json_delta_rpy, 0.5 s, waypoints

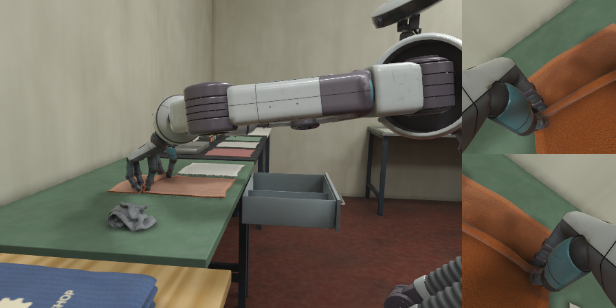R 1029 22 823, 1 -1 -100, 93 37 0, 4, tips 22 40 154, 30 64 155, 6 64 155. L 951 221 824, 1 -1 -100, -93 -38 -1, 3, tips 22 -43 154, 30 -67 156, 6 -67 156. Base. Camera -15 1182 1149, 52 -84 -16, -85 -53 1

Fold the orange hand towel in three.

{"right": {"position": {"x": -7.8, "y": -3.4, "z": 12.0}, "rotation": {"roll": 0.0, "pitch": 0.1, "yaw": 0.0}, "grip": 0.00, "thumb": {"thumb_x": 4.2, "thumb_y": 39.3, "thumb_z": -16.0}, "index": {"index_x": -1.9, "index_y": -25.4, "index_z": -11.8}, "middle": {"middle_x": 0.9, "middle_y": -9.9, "middle_z": -6.1}}, "left": {"position": {"x": -8.9, "y": -3.2, "z": 10.7}, "rotation": {"roll": 0.0, "pitch": 0.2, "yaw": 0.0}, "grip": 0.00, "thumb": {"thumb_x": 4.0, "thumb_y": -37.2, "thumb_z": -16.2}, "index": {"index_x": -1.2, "index_y": 27.4, "index_z": -12.4}, "middle": {"middle_x": 0.8, "middle_y": 13.0, "middle_z": -7.3}}, "base": {"forward": 0.0, "left": 0.1, "turn_left": 0.0}}
